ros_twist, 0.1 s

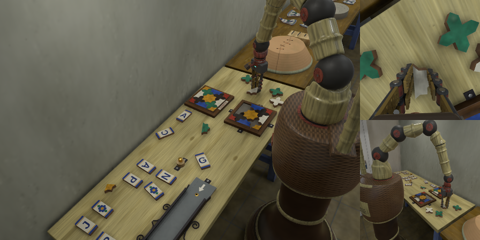R 311 -493 871, -1 1 -100, -68 74 1, 28. Base. Camera 252 1014 1963, 26 -70 -67, -96 -28 -8

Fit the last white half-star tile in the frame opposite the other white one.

twist: {linear: {x: 0.002, y: -0.001, z: -0.008}, angular: {x: 0.00, y: 0.00, z: 0.00}}
gripper: {position: 0.021}
cmd_vel: {linear: {x: 0.000, y: 0.000}, angular: {z: 0.00}}
